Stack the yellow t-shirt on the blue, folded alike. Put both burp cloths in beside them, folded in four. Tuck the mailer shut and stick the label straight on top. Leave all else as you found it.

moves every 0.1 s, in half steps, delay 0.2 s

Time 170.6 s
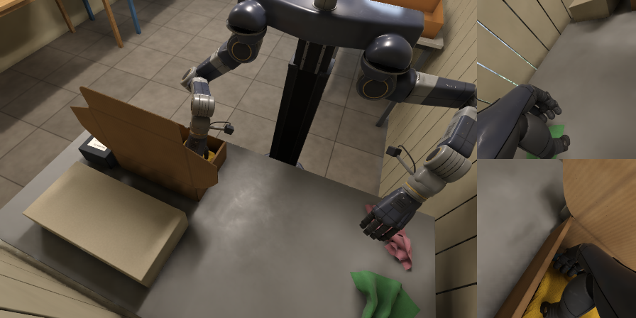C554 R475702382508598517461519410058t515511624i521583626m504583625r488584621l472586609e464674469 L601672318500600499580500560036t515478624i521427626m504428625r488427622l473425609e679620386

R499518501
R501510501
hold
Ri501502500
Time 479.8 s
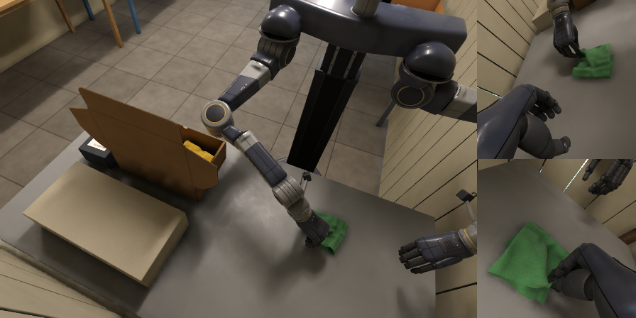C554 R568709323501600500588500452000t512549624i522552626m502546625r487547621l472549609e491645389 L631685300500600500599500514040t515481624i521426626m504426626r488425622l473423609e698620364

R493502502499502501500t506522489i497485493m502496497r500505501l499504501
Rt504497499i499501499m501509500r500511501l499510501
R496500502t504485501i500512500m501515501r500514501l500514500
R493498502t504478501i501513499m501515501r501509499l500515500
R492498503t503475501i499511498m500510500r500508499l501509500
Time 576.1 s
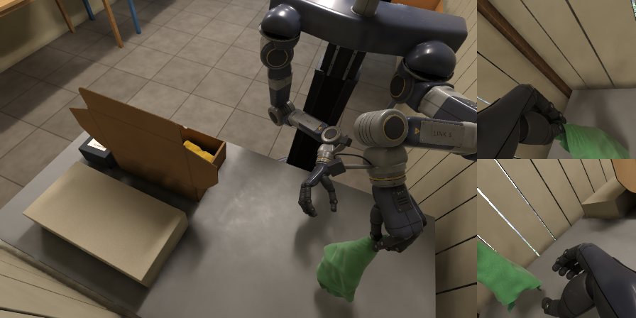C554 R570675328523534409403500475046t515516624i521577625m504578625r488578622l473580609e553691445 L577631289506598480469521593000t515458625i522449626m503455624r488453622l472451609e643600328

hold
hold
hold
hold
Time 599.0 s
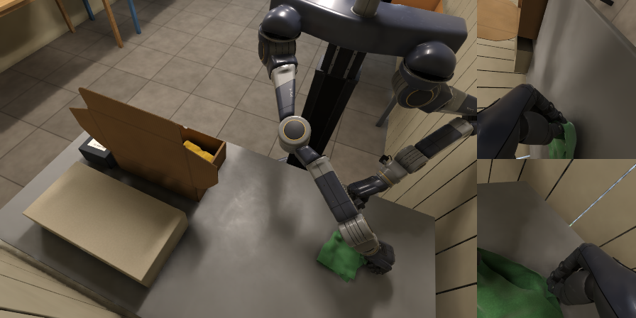C554 R612709305504600499598495480000t515542624i522548625m505552626r488547622l472549609e544643372 L605701340491582443599500485000t514457624i522450626m502453625r488453622l472451609e703643396

R497474506
R499484504
hold
hold
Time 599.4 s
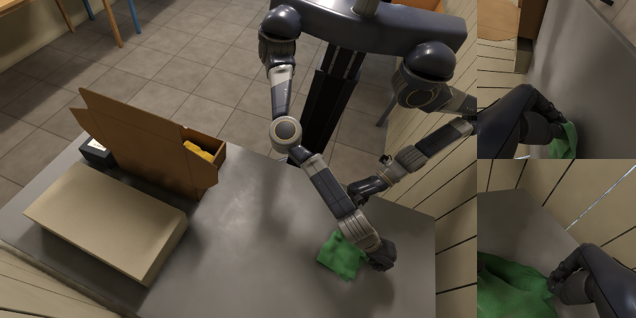C554 R612705306506600499598494480000t515543624i522548625m505552626r488547622l472549609e539642371 L605701340491582443599500485000t514457624i522450626m502453625r488453622l472451609e703643396

R486480504501502499500 L493484505505512497500e507450439
R470462503500504497500 L486468504512524492500e508402386
R462458501499506499500 L482462502514528491500e491384379
R462458504499506499500 L480462504511526491500e479386398
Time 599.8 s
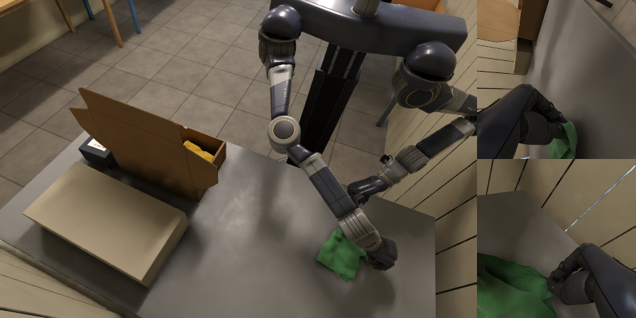C554 R610702306507600499598493479000t515543624i522548625m505552626r488547622l472549609e534642371 L605699341489584446598499478000t514457624i522450626m502453625r488453622l472451609e704633384

R465456503500504497500 L482462505511526491500
R465458503501504499500 L482460505512528492500
R466458505501504499500 L483460504512528492500
R465458503499504499500e462478501 L481462507512526492500
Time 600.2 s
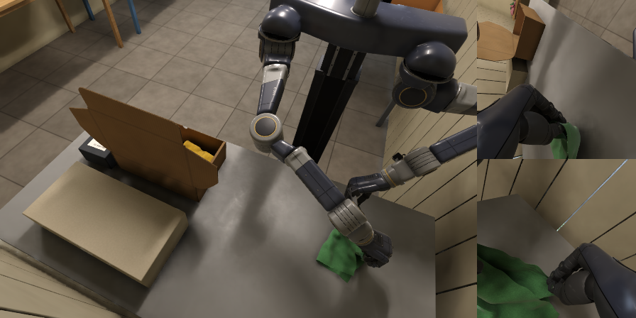C554 R602693305508600498597491475000t515543624i522548625m505552626r488547622l472549609e524639371 L600691341486589457591494458000t514457624i522450625m502452625r488453622l472451609e699612366

R462460506500504500500e461480505 L474464511509526492500
R455462511500504500500e458486508 L470464513504526493500
R454464512500504500500 L468466514501526490500
R455464514500504500500 L468468514501524490500
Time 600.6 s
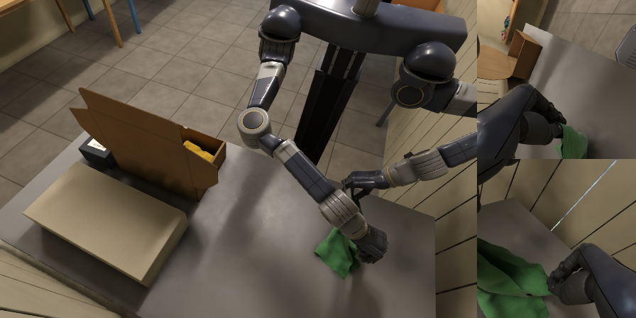C554 R592683306509600497595491472000t515543624i522548625m505552626r488547622l472549609e514635373 L595682343483593468578493438000t514457624i522451625m502452625r488453622l472451609e693610357

R455462514 L468466514501524490500e455476454
R455464514500504500500 L468466514500526492500e454482456
R455464514 L468466514500526492500e452496457
R454464512500504500500 L468466514501524490500e450500457
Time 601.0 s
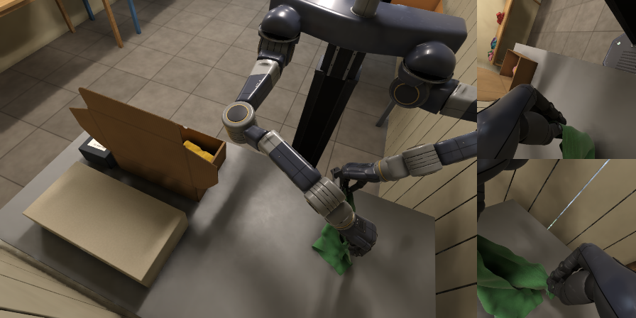C554 R584676308509600497595491469000t515543624i522548625m505552626r488547622l472549609e504633376 L589675345485594471566488426000t514457624i522451625m502452626r488453622l472451609e684605347

R454464512 L468466514501524490500e447506458
R455464514501504499500 L467466513500526492500e445512459
R455464514 L467466516500526492500
R454464512501504501500 L467466516501524490500
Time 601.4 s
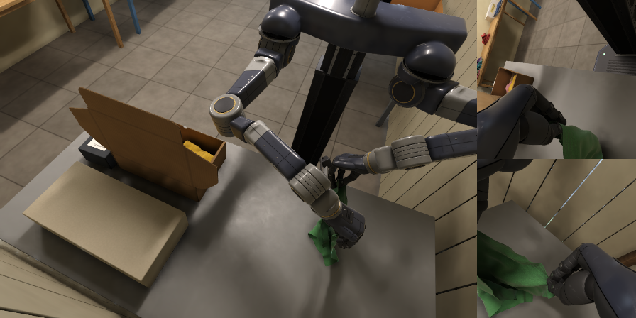C554 R572667311509600497594490466000t515543624i522548625m505552626r488547622l472549609e496630380 L581667348486596475547484413000t513457624i522451625m502452626r488453622l472451609e673606338

R453468517e471480517 L463470518500522494500
R452474521500502503500 L460476521497520497500
R450478523502502504500 L460478521497518497500
R450478523502502504500 L460476521497518497500
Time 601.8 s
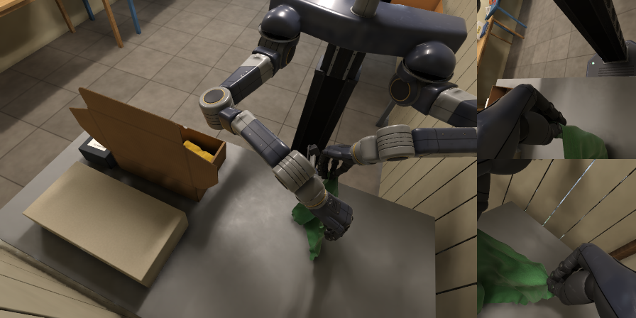C554 R562660314508600497593492464000t515543624i522548625m505552626r488547622l472549609e489626384 L573660352486596477530481406000t513456624i522451625m502452626r488453622l472451609e660603332

R449476521502502504500 L459476519496518499500e441482488
R452476521502502504500 L460478521496518499500e441480490
R452476521502502504500 L460478521496518499500e440486492
R450478523502502504500 L460478521496518499500e440488495
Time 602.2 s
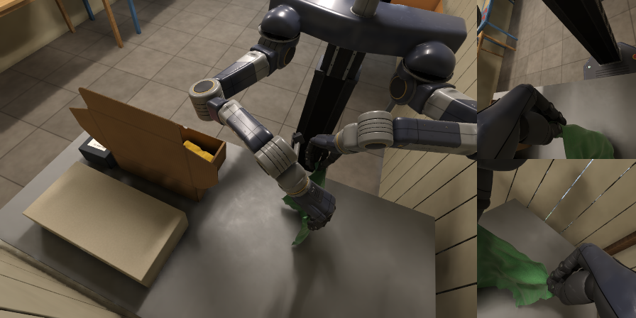C554 R552656318505600498592495462000t515543624i522548625m505552626r488547622l472549609e483624390 L565656355485596476518479404000t513456624i522451625m502451626r488453622l472451609e647600329

R449478521 L460478521497520497500
R452476521503502503500e480482522 L461476519497520497500
R452476521502502504500 L460476521496518499500
R456478519502502504500 L464478519496516499500
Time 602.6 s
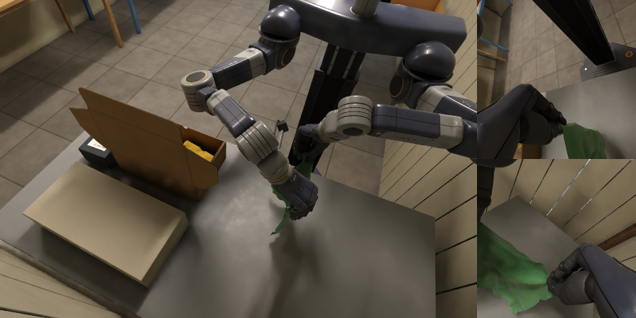C554 R539651323502600500592498461000t515543624i522548625m505552626r488547622l472549609e477621395 L554650360483596476502476403000t513456624i522451625m502451626r488453622l472451609e633597328

R474488514 L478486513499510499500t507466481
R493496505 L495496506500504500500
L503500500
hold
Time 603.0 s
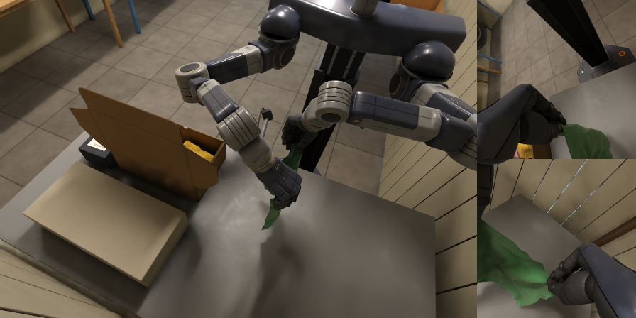C554 R532648326501600500592499460000t515543624i522548625m505552626r488547622l472549609e475620399 L549647363482595476494474404000t513456624i522451625m502451626r488453622l472451609e625596329

hold
hold
hold
hold
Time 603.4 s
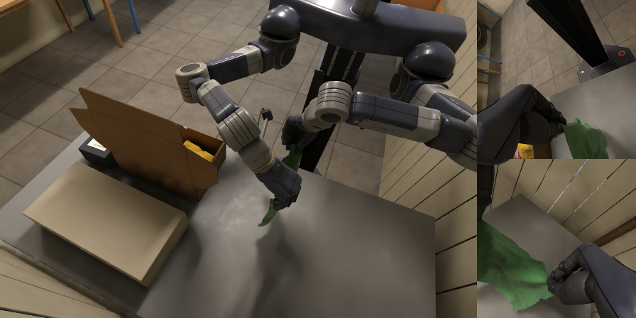C554 R533648325501600500592500460000t515543624i522548625m505552626r488547622l472549609e475620399 L549648362482595476494474404000t513456624i522451625m502451626r488453622l472451609e626597329

hold
R504500501 L504500501
hold
hold
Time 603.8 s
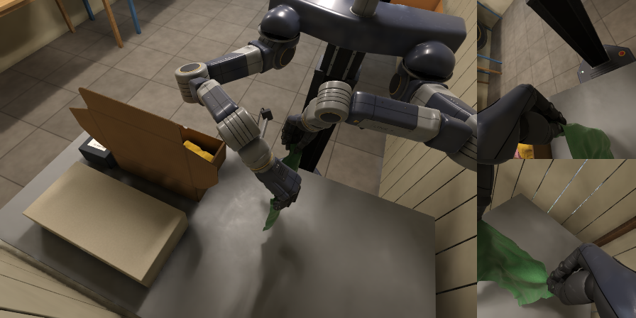C554 R533648325501600500592499460000t515543624i522548625m505552626r488547622l472549609e475620398 L549648362482595476494474404000t513456624i522451625m502451626r488453622l472451609e626597329

hold
hold
hold
hold
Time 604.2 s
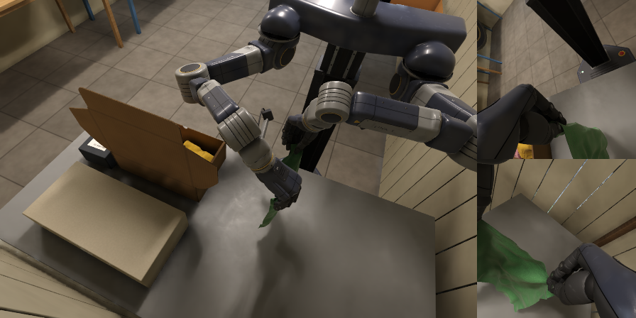C554 R533648325501600500592500460000t515543624i522548625m505552626r488547622l472549609e475620398 L549648362482595476494474404000t513456624i522451625m502451626r488453622l472451609e626597329

hold
hold
hold
hold
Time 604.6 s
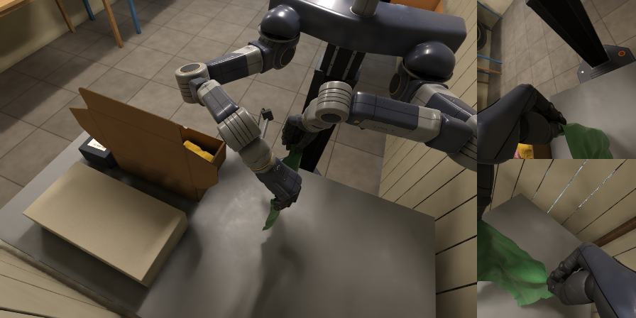C554 R533648325501600500592499460000t515543624i522548625m505552626r488547622l472549609e475620398 L549648362482595476494474404000t513456624i522451625m502451626r488453622l472451609e626597329

hold
hold
hold
hold
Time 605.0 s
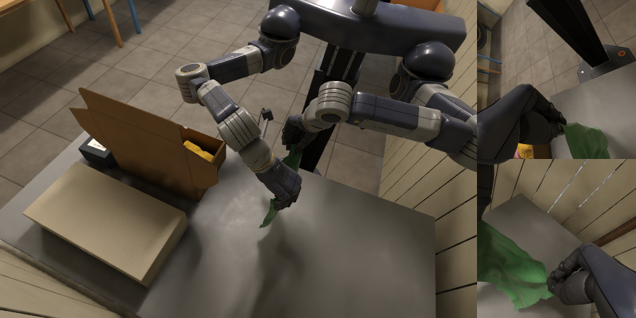C554 R533648325501600500592499460000t515543624i522548625m505552626r488547622l472549609e475620398 L549648362482595476494474404000t513456624i522451625m502451626r488453622l472451609e626597329

hold
hold
hold
hold
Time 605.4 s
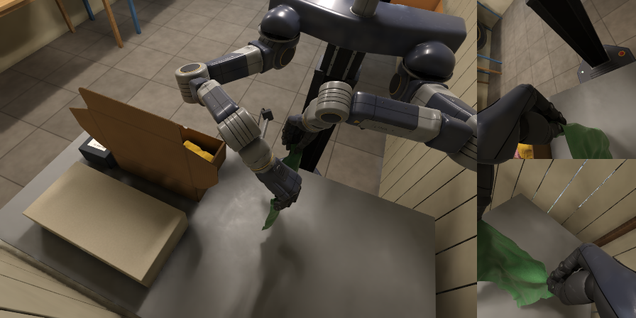C554 R533648325501600500592499460000t515543624i522548625m505552626r488547622l472549609e475620398 L549648362482595476494474404000t513456624i522451625m502451626r488453622l472451609e626597329

hold
hold
hold
hold
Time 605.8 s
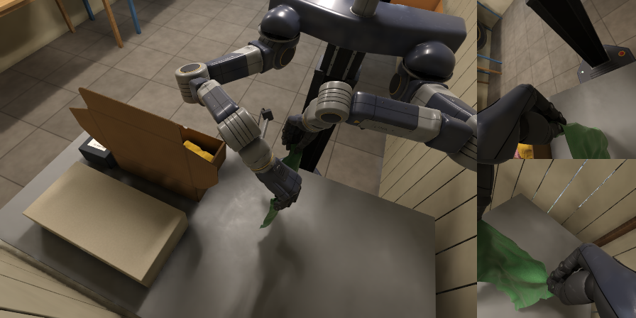C554 R533648325501600500592499460000t515543624i522548625m505552626r488547622l472549609e475620398 L549648362482595476494474404000t513456624i522451625m502451626r488453622l472451609e626597329

hold
R507516498 L507518501499504501500e507504498
R510536495499500501500 L513538501500508503500e512514495
R511544494 L516544501500508503500e516528491
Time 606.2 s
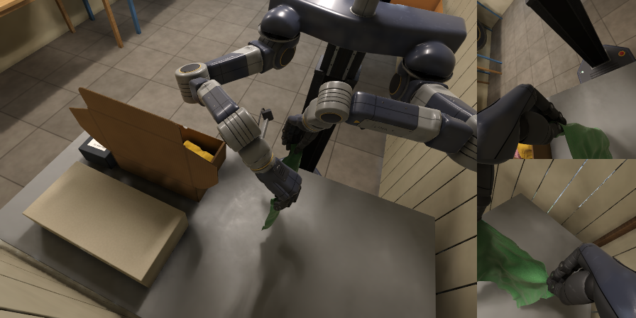C554 R533648325501600500592499460000t515543624i522548625m505552626r488547622l472549609e475620398 L549648362481595476494474404000t513456624i522451625m502451626r488453622l472451609e627597329

R509542492 L516544501499508504500e514532491
R511542494 L516542501499510504500e514524494
R512542492 L516542501500508503500
R521540492500500503500 L522540496500506503500
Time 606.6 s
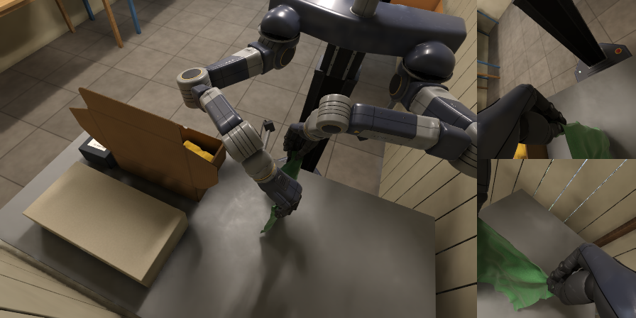C554 R535659323500600500592500460000t515543624i522548625m505552626r488547622l472549609e476625397 L552659362477594477487474404000t513456624i522451625m502451626r488453622l472451609e630602327

R528538490 L529540488502502504500
R532538488500500503500e517510481 L533538487502500504500
R533536487502500504500e520506478 L533538490500502503500e540520498
R532536488e523508478 L533538490500502503500e538518502
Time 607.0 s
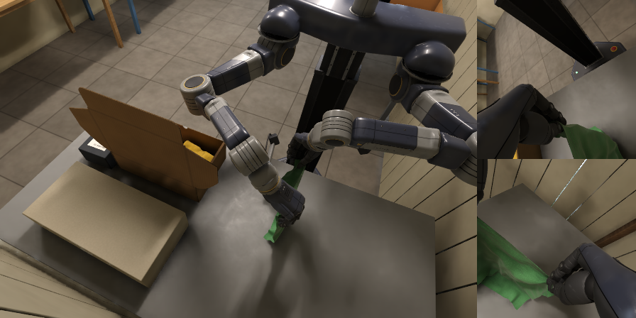C554 R541668320499600501592502460000t515543624i522548625m505552626r488547622l472549609e479629394 L558668360474594478486474404000t513456624i522451625m502451626r488453622l472451609e637609326

R532538488500500503500 L532538488e536522502
R532538488500500503500 L532538488500500503500e540524503
R532536488500500503500 L532536488499502504500e541526505
R536534487500500503500 L536534487499502504500e547522507
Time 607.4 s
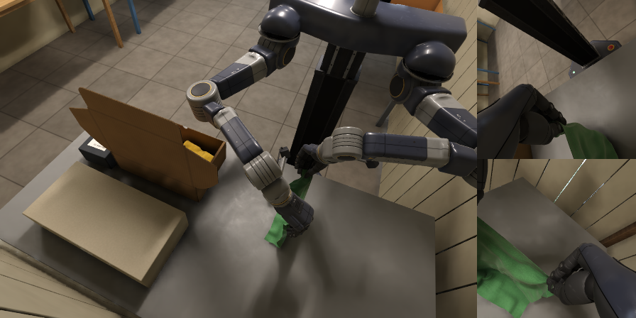C554 R547676318496600502592504460000t515543624i522548625m505552626r488547622l472549609e484631389 L564676357472594479485474405000t513456624i522451625m502451626r488453622l472451609e646613327

R540532485502500504500 L540532485502502504500e549522511
R542530484 L542530484500502506500e552520514
R543528485500500503500 L542530484500502506500e550518516
R542528484500500503500 L542528484500502506500
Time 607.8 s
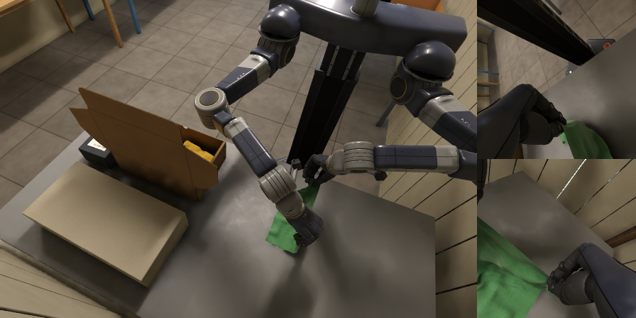C554 R556685314493600503591507460000t515543624i522548625m505552626r488547622l472549609e491633384 L573685353468592480485474405000t513456624i522451625m502451626r488453622l472451609e657618329

R540530485500500503500 L543530485502502504500
R540528485500500503500 L542530484502500504500
R542528484500500503500 L542528484500500506500
R539524484 L537522485e538512523
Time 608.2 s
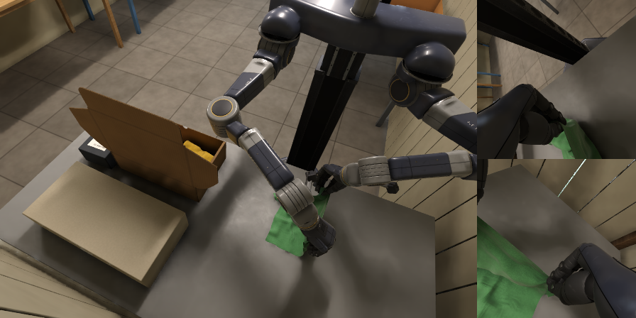C554 R564691310491600504591509460000t515543624i522548625m505552626r488547622l472549609e500635378 L582691350464591481485474405000t513456624i522451625m502451626r488453622l472451609e668623334

R536518487 L536518487499502501500e532506521
R535514488 L535518485e527502518
R535514488 L535516485501500501500
R533514487 L536514487500500503500
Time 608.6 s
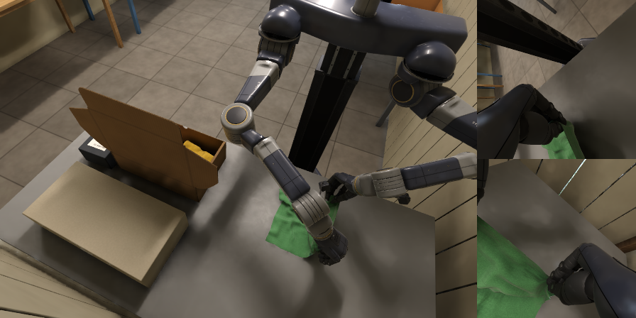C554 R573696306490599504591511460000t515543624i522548625m505552626r488547622l472549609e509637374 L590696346461590481485474405000t513456624i522451625m502451626r488453622l472451609e676625340

R536516487 L536516487
R536516487 L535516488
R532514488 L532514488501502501500
R518506495 L519508493e510500509
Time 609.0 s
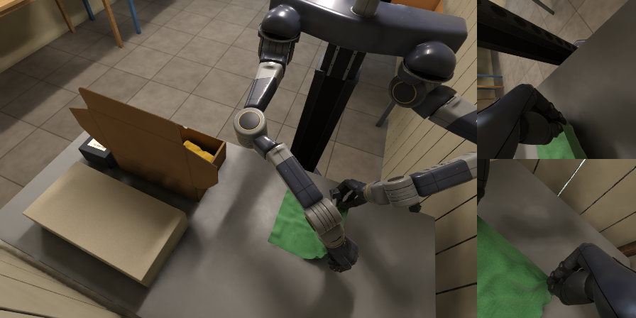C554 R582700302490599504591511460000t515543624i522548625m505552626r488547622l472549609e519638372 L599700342460590481486474405000t513456624i522451625m502451626r488453622l472451609e683627345

hold
hold
R497498503
hold
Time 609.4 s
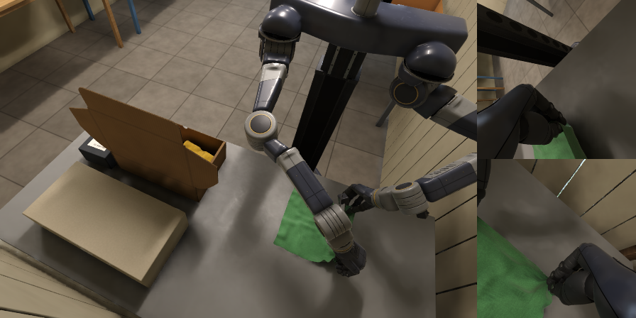C554 R584701301490599504591510460000t515543624i522548625m505552626r488547622l472549609e522638371 L602701341459590482485474404000t513456624i522451625m502451626r488453622l472451609e684626347

hold
hold
hold
hold
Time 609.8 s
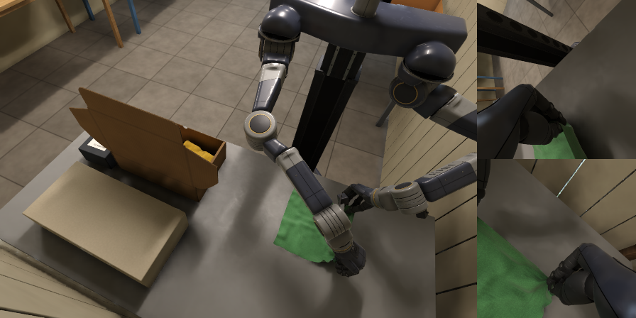C554 R584701301490599504591510460000t515543624i522548625m505552626r488547622l472549609e522638371 L602701341459590482485474404000t513456624i522451625m502451626r488453622l472451609e684626347

hold
R497498503 L497498503
R496498504 L496498502
hold
R497498503
hold
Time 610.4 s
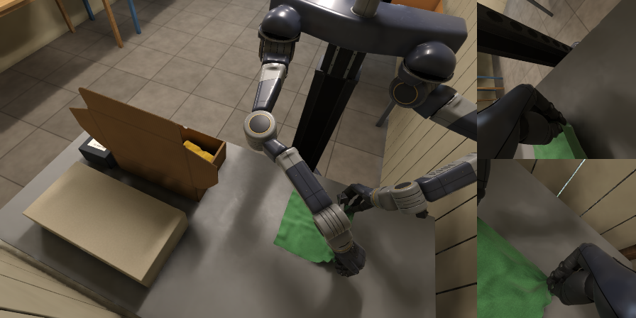C554 R584701301490599504591510460000t515543624i522548625m505552626r488547622l472549609e522638371 L601701341459590482485474404000t513456624i522451625m502451626r488453622l472451609e684626346

hold
hold
R504512501 L503512505497498497500
R506526500e517504499 L506524505498496493500
R507530498500502497500 L507528504497498492500
